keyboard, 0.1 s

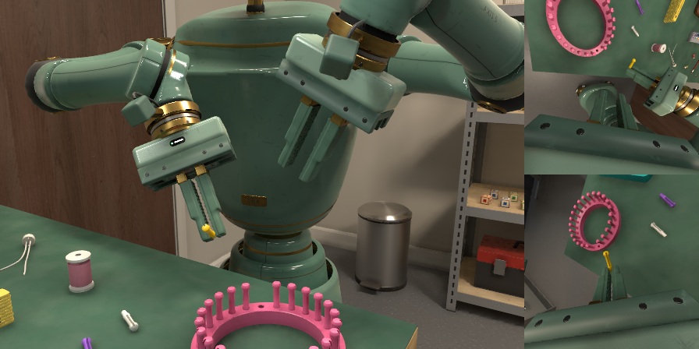R -60 193 501, 35 82 -45, -93 35 -8, 5. L 39 109 477, -37 89 25, -76 -45 48, 18. Camera 269, 0 25 97, 100 1 0

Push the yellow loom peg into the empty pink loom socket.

R> d3 r3 s2 k6 q8 j4 L> a11 f1 s3 i1 e1 j2
